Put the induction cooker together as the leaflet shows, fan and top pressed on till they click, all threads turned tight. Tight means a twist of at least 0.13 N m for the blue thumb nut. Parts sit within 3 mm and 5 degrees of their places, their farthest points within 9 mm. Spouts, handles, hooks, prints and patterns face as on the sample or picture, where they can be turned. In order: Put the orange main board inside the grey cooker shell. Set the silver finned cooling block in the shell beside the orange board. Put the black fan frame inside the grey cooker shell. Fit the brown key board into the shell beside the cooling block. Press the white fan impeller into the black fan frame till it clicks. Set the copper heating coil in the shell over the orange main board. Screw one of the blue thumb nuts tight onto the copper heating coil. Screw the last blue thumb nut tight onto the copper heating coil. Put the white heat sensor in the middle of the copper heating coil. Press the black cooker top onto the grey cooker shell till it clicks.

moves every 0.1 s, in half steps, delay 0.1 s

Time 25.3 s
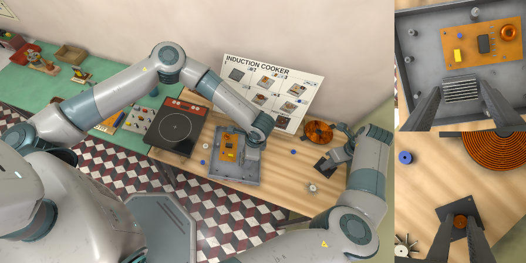C561 R628703319500600500598500520023e574622254 L544698328500600500519500598071e474603368

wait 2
R496486501 L498488500
R496474501 L498474500
R492448501500496500500 L496448503
R484428504500490500500 L493422505500496500500
R463416511500474500500 L482396519500488500500e474438518
R440414520500456500500 L468382535500478500496e461424527
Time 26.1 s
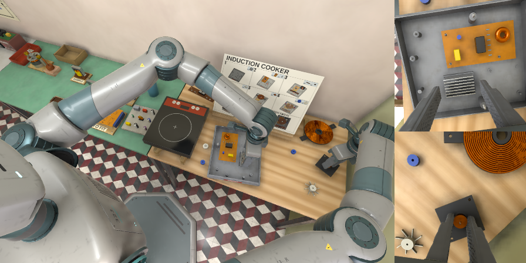C561 R627696320500600500597500523023e574619253 L544691329500600500518500598071e473600369

R419430529500436500500 L448390564500464500500
R404448535500424500500 L431410586500452500495
R396470538500416500500 L415442604500442500500
R391482541498412502500 L409466613500436500496e400466578
R387492542498410502500 L405486618500432500500e399476574
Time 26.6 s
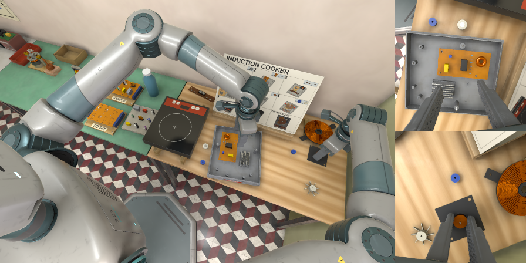C561 R612685326501600500578499563023e576612248 L533673343501600500490500600058e461586379

R385494544498408502500 L403492620500430500496e395480571
R385496544500408502500 L404498622498430500500e392488567
R385498544500408502500 L406498624500432500496e393492561
R385498542500408502500 L408498628500436500500e396498555
R385498542500406500500 L413498629502440500495e400500548
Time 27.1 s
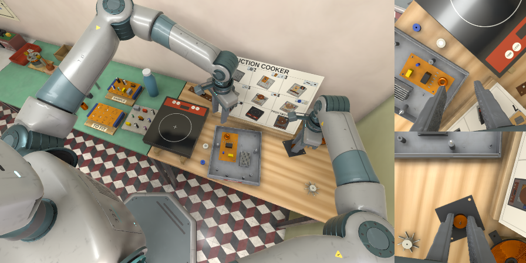C561 R590684335500600500526500596023e575612251 L516672367501600500446500584050e440581394

R385498544500406500500 L421498634504444497500e405502541
R387498544500408500500 L428498639506450497500e412504534
R389502542500410502500 L441498643507460495500e423510529
R393508541500414502500 L456500647509470495500e437518525
R396520538500418502500 L472512647511480492500e454526520
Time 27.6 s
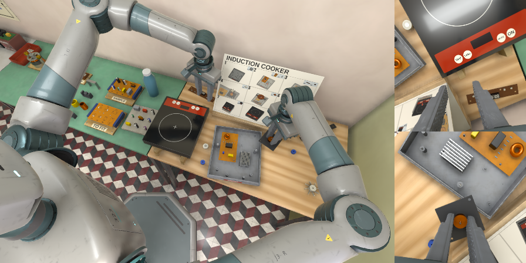C561 R568685344501600500465500594023e573612258 L502672394503600503421500561045e420581403

R406532535500424500500 L483532644513490492500e472536518
R421550527500436500500 L491568622513496492500e486550516
R442562520500452500500 L495596596
R465560511500472500500 L499608563507500495500
R482548504500486502500 L499606536506500497500
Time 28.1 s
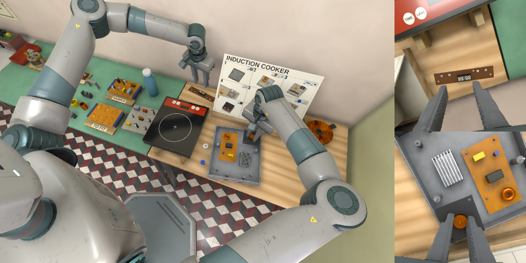C561 R553693351501600500427501568023e569615267 L500682419507599509417500556045e414588406

R492528501 L500582516
R498512498 L499558504
L500530498
hold
R500498498500500498500 L500504498
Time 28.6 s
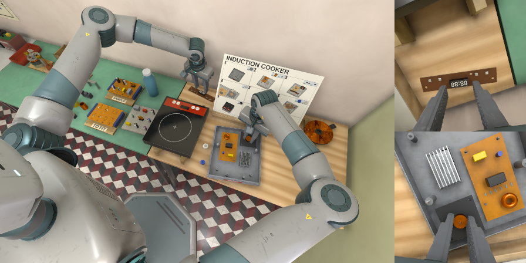C561 R551698351500600500424500565023e568619268 L500696423508599511417500556045e415598408

L500500498
hold
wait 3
R502498498 L501498496
hold
hold
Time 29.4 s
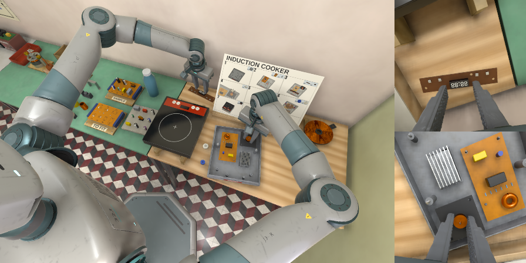C561 R551698351501600500424501565023e568619269 L500697423508599511417500556045e415598408

hold
L500496498
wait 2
R500500498
R502502498502500502500
R502504498
R502506498
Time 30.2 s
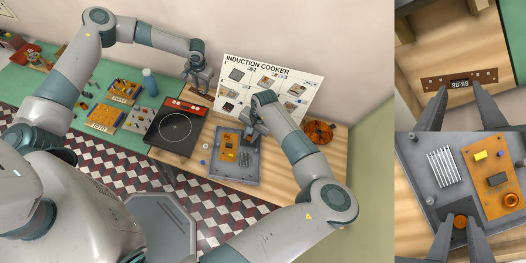C561 R551698351500600500424501565023e568619269 L500697422508599511417500556045e416598408

R500508498
R500508498
R500508498
R500510498
hold
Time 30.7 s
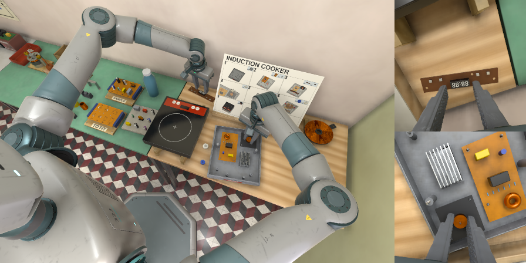C561 R552700351500600501424499565023e568621268 L500697422508599511417500556045e416598408

hold
R500504498
hold
hold
R500498498
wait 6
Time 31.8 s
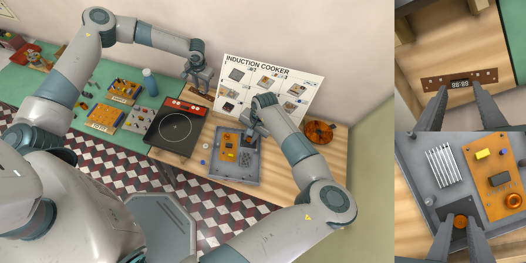C561 R552701351500600500424500565023e568621268 L500697422508599511417500556045e416598408

hold
R500498498500500500514
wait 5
L500504498
L500510500
L500520502
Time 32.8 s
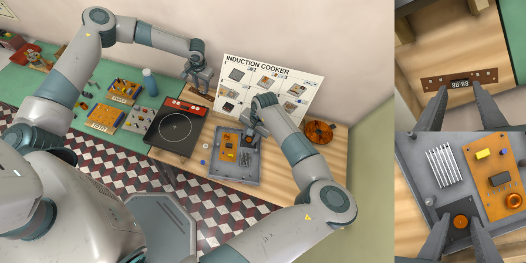C561 R552701351500600500424500565037e568621268 L500697422508599511417500556045e416598408

L501526504
L502526502
L502520502
L500512500
hold
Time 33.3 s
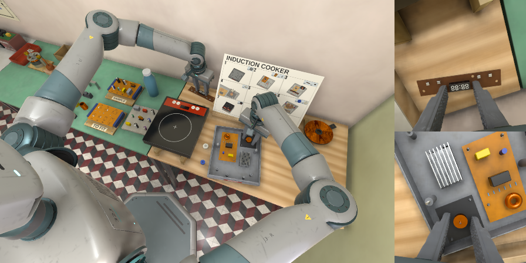C561 R552701351500600500424500565037e568621268 L501701423508599511417500556045e417601408

hold
L500498498500500500483
hold
hold
hold
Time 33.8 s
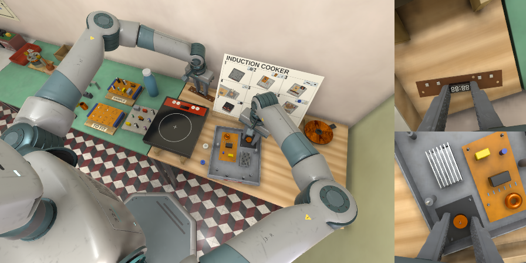C561 R552701351500600500424500565037e568621268 L501702423508599511417500556036e417602408

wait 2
R498492498 L500488498
R499482496 L497474496
R507462489500502500500 L494450487
R521446477500506500500 L486428474e484456498
R546442455500514500500 L475412449
R571450432500524500500 L464404426
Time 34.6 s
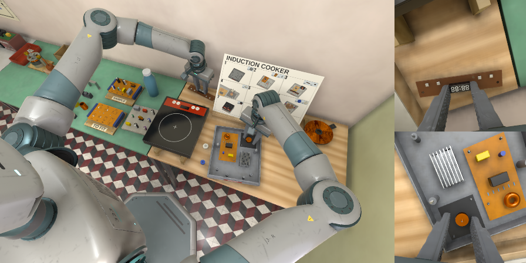C561 R553696350500600500425500566037e569618267 L500697422508599511417500556036e415599408

R591464413500530500500 L460404402500496500500
R602478403500534500503 L462406388500490500500e470432490
R605490399500534500500 L477412376498480502500e496434484
R607496399500536500500 L494420370498470502500e525434476
R607498399500536500500 L518434364498460502500e558440470
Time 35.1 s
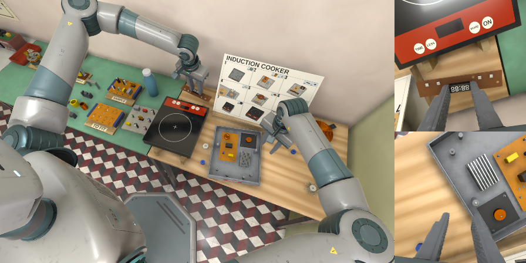C561 R569690335500600501439499579040e576615249 L493679405508599513415501552036e408585407

R609498398500536500500 L538448362498456502500e586446462
R609498398500536498500 L551468360498458500500e605458455
R607500399498534498503 L559486359498466500500
R606504401498534498500 L563504358500474500500
R602510403498532500500 L566516362500482500500
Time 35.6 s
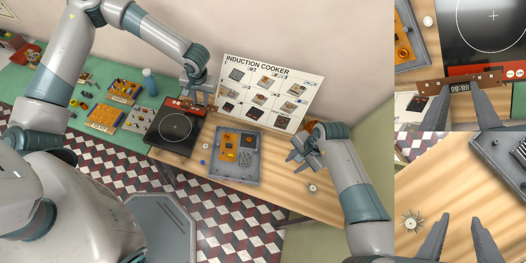C561 R590690315500600501459499591041e579615230 L500669378504599513404500528036e423574399

R589522415500530500500 L568528363500488498500e627506438
R571532432500524500500 L568534363500492498500e624514435
R546534455500516498500 L568538365e621518429
R525530474 L566540366e619526423
R509520489500504498500 L569542367e614532420
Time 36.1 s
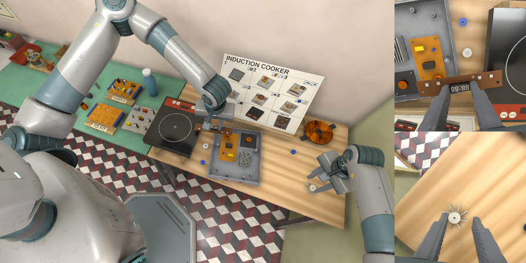C561 R607694299499600500477500597043e580617218 L513674351502599514402500519036e447575387

R501510496 L567544368e609534414
L565544374
L560546381
L552550396
L543552415
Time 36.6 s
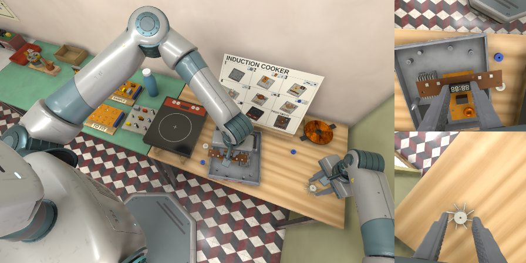C561 R608697297500600500479500598043e580618217 L526683326502599514402500518036e468581369

L527548444
L514538470
L504524487
hold
hold
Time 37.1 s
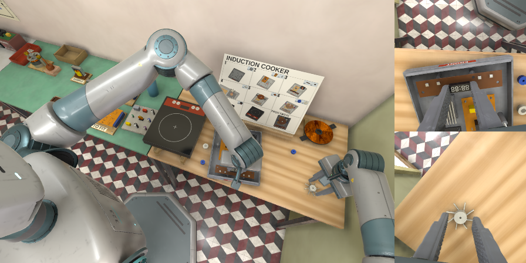C561 R608697297500600500479500598043e580618217 L532692314503599514402500518036e477588360

L498500498
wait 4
R496496501 L496498503
hold
hold
L496498501
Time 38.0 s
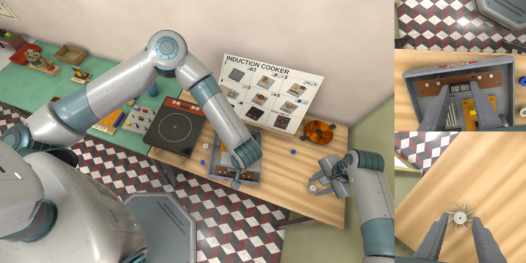C561 R608697297500600500479500598043e580618217 L532693314503599514402500519036e477589360

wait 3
L498500500498500500500
L498504500
L498508500e504506497
L496510499
L496510499
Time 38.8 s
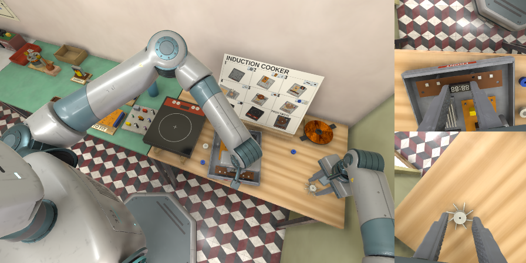C561 R608697297500600500479500598043e580618217 L532694314503599513402500519036e477589361

L496510499
L498512500
L498510500
L498506500
L498498500
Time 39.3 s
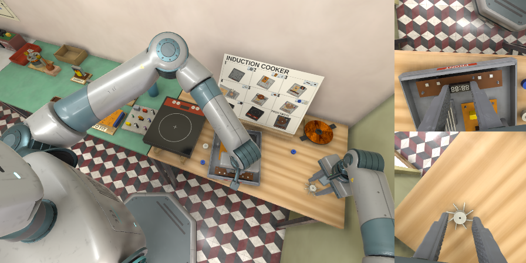C561 R608697297500600500479500598043e580618218 L531696314503599513402500519036e477590360

hold
hold
hold
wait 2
L498498500500500500510
L498498500500500500508
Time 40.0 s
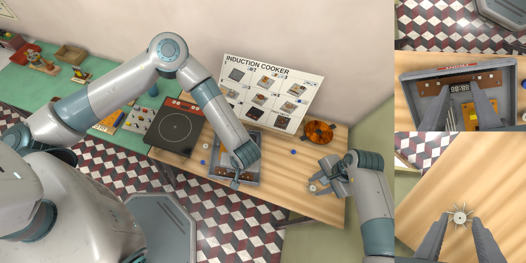C561 R608697297500600500479500598043e580618218 L531696314503599513402500519039e477590360

hold
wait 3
R498502500
R498506500
R498516498
R498522498
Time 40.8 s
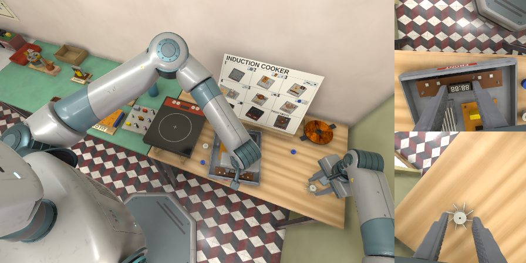C561 R608698297500600500479500598043e580618218 L531696314502599513402500519044e477590360

R498522498
R500518500
R498510500
R498504500
hold
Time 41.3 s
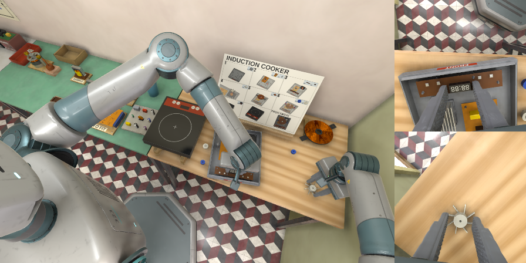C561 R608702297500600500479500598043e580620218 L531696314502599513402500519044e477590360

R498498500500500500492
hold
R498498500500500500492
R498498498500500500492
R498496498500500500492
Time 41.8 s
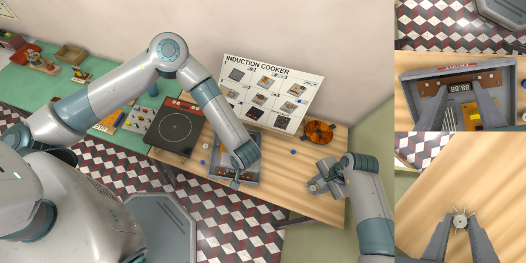C561 R608702297500600500479500598030e580620218 L531696314502599513402500519044e477590360

R498496498500500500492
R498496500500500500492
hold
R498498500500500500492
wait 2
R498488500 L498488498
R496474501 L494478497
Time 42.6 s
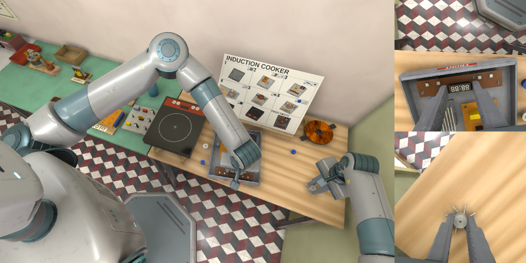C561 R608702297500600500479500598022e580620218 L531696314502599513402500519044e477590360

R494450503 L474468487498506500500
R489430508500498498500 L450464477498514502500
R473418522500494498500 L418466459496524503500
R455414538500488500500 L392470446495532505500e478468517
R431428560500482500500 L374476436493536505500e478470517
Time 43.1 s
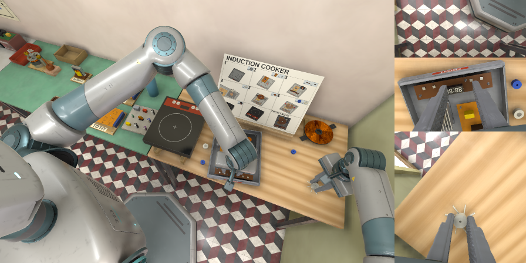C561 R607693298500600500478500598022e580616218 L526691311503599512403500524044e475586362

R416446576500478500500 L365482432491540507500e482474513
R403468586498476500500 L363484430491540507500
R396482593500474500500 L361484428491542507500
R390490596500472500500e490496592 L361484428491540505500
R388496598500472500500e485496597 L363484430491540505500
